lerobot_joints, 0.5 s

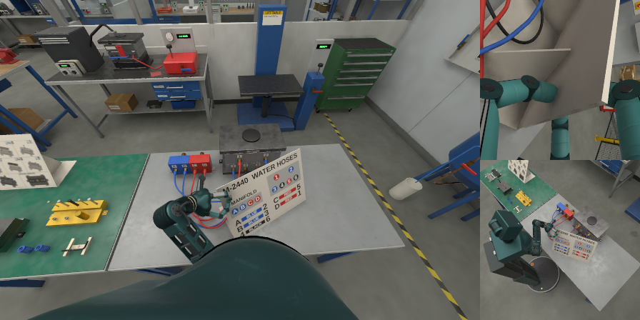R joints -61 5 124 -48 -107 138, 358 116 199, 40 -78 -48, -62 -62 48, 1, tips 0 -11 137, 7 4 135, -7 4 137. Torso joints 761. Base. Camera 104 16 800, 61 14 -78, 22 -98 0
{"j1.pos": -60.7, "j2.pos": 4.7, "j3.pos": 124.1, "j4.pos": -48.2, "j5.pos": -106.7, "j6.pos": 137.8, "grip.pos": 1, "thumb_x.pos": 0.0, "thumb_y.pos": -11.4, "thumb_z.pos": 137.2, "index_x.pos": 6.7, "index_y.pos": 3.8, "index_z.pos": 135.2, "middle_x.pos": -6.6, "middle_y.pos": 3.8, "middle_z.pos": 136.6, "t1.pos": 760.8, "forward.pos": 0.0, "left.pos": 0.0, "turn_left.pos": 0.0}

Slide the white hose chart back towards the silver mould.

{"j1.pos": -59.5, "j2.pos": 13.8, "j3.pos": 111.5, "j4.pos": -46.1, "j5.pos": -102.8, "j6.pos": 138.9, "grip.pos": 7, "thumb_x.pos": 0.0, "thumb_y.pos": 8.7, "thumb_z.pos": 120.1, "index_x.pos": -12.2, "index_y.pos": -8.1, "index_z.pos": 115.0, "middle_x.pos": 15.1, "middle_y.pos": -9.0, "middle_z.pos": 113.0, "t1.pos": 760.7, "forward.pos": 0.0, "left.pos": 0.0, "turn_left.pos": 0.0}
